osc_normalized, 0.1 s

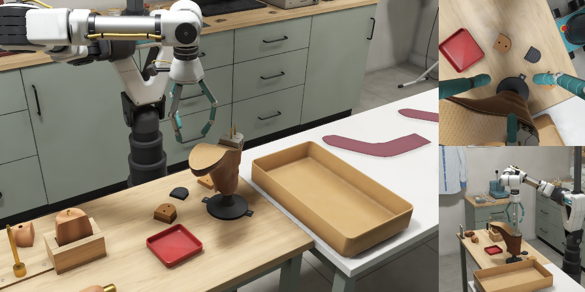R 461 -56 255, 0 0 -100, -57 82 0, 68, tips 0 -41 199, 35 20 199, -35 20 199. Camera 1449 -531 862, -74 43 -51, 49 87 1

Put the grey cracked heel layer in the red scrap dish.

[0.030, 0.130, 0.055, 0.000, 0.000, 0.000, 0.22, 0.000, 0.000, 0.000, 0.000, 0.000, 0.000, 0.000, 0.000, 0.000]
